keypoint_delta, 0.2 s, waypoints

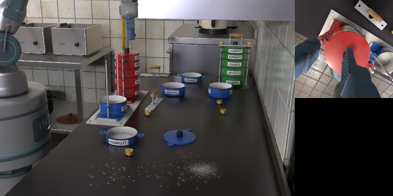R -73 223 1524, 2 100 1, 1 1 -100, 40. Base. Camera 505, 0 32 95, 100 0 0

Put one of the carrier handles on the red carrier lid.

R500500498500499501500499501 B497518500
